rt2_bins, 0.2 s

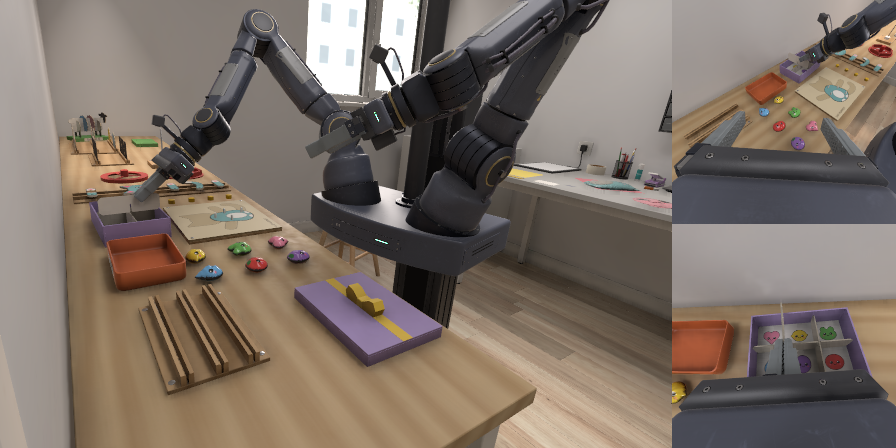R 548 -335 866, 74 -11 -67, -15 -99 0, 1. L 392 76 1021, 45 -72 -53, -87 -49 -6, 110. Base. Camera 869 554 1115, -70 -64 -32, -69 72 7

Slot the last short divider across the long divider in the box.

0 128 128 124 128 128 128 255 128 128 128 128 128 128 0 128 128 128
